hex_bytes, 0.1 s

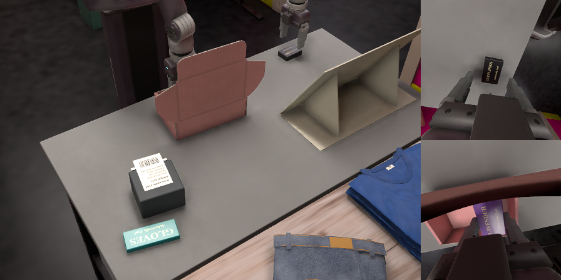R -89 918 1122, 0 100 0, -88 0 -47, 57. L 278 958 1460, -1 100 0, -59 0 81, 78. Base. Camera 1029, -1 71 71, 100 1 0

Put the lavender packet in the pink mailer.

8058018F48008008006BD8008008008008008002AC800800800
